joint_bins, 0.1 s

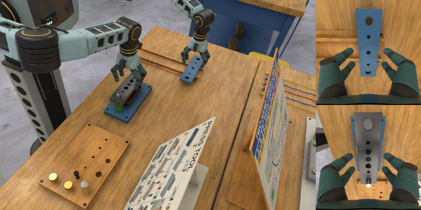R joints 101 16 -106 99 -81 76 -100, 419 3 123, 0 0 -100, 100 0 0, 67, tips 19 -42 131, 19 42 131, -19 42 131, -19 -42 131. L joints 90 40 -107 61 -82 74 21, 587 314 63, 0 0 -100, 100 1 0, 66, tips 19 41 131, 19 -41 131, -19 -41 131, -19 41 131. Torso joints 744. Camera 791 -629 803, -24 62 -74, 90 43 7

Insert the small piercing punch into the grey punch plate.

124 127 125 127 124 125 128 154 128 128 128 128 128 128 128 128 128 128 128 128 128 128 128 128 128 128 128 151 128 128 128 128 128 128 128 128 128 128 128 128 128
